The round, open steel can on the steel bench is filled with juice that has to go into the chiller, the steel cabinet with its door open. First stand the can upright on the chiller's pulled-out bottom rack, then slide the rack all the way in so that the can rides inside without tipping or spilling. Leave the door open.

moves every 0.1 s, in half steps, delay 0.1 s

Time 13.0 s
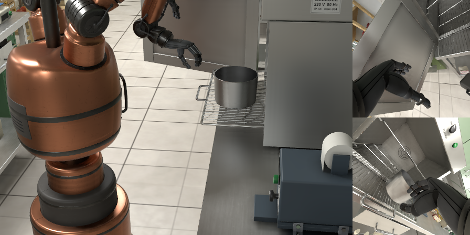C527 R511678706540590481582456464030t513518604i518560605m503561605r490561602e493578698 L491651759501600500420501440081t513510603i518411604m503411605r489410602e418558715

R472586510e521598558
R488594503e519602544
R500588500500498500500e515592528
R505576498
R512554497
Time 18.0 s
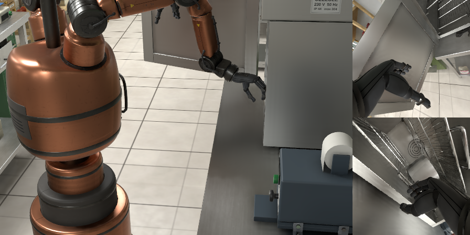C527 R571706699541589481582455465030t513518604i518560605m503561605r490561602e506607694 L491651759501600500420501440081t513510603i518411604m503411605r489410602e418558715

R504500498m501501501
R504500498
R506500499
R506502499
R500500500i499501501
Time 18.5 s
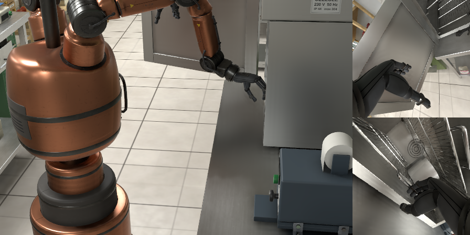C527 R572706698541589481582455464028t513518604i518559605m503560605r490561602e507608694 L491651759501600500420501440081t513510603i518411604m503411605r489410602e418558715

R500502500i499502501
hold
Ri500501500
hold
hold
R478498505
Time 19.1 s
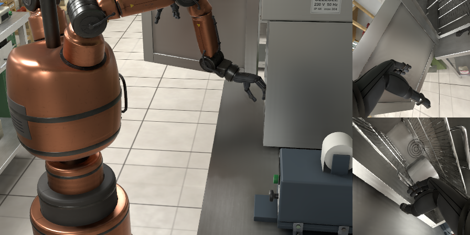C527 R572706698541589481582455464029t513518604i517560605m503561605r490561602e507607694 L491651759501600500420501440081t513510603i518411604m503411605r489410602e418558715

R453492508i501501500
R437482510m500499500
R426474511
R422464511
R422456511
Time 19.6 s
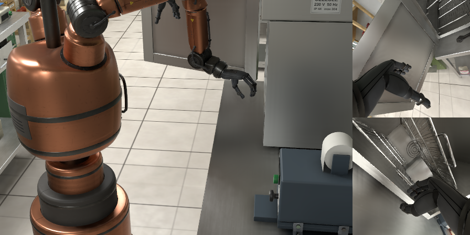C527 R559703701541589482582455465030t513518604i518561605m504561606r490561602e505601696 L491651759501600500420501440081t513510603i518411604m503411605r489410602e418558715

R422452512
R424452512
R436458509
R451468508
R474484505
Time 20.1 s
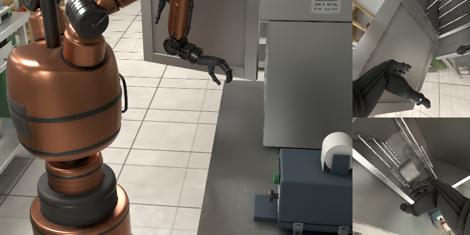C527 R539690703541589482582455465030t513518604i518561605m504561606r490561602e499588698 L491651759501600500420501440081t513510603i518411604m503411605r489410602e418558715

hold
R500500500
hold
hold
hold
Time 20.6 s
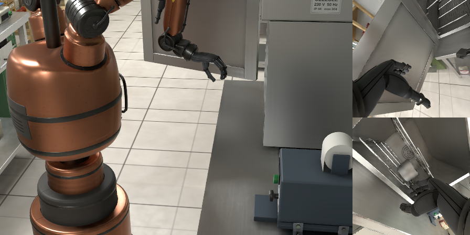C527 R535688704541590482582456464030t513518604i518561605m504561606r490561602e498586699 L491651759501600500420501440081t513510603i518411604m503411605r489410602e418558715

hold
hold
hold
hold
hold
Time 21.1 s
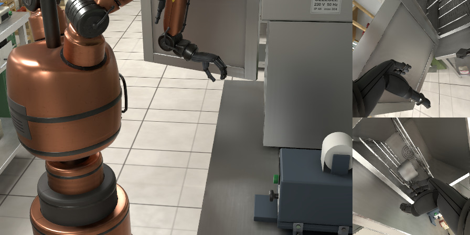C527 R535688704540590482582456464030t513518604i518561605m504561606r490561602e498586699 L491651759501600500420501440081t513510603i518411604m503411605r489410602e418558715

done
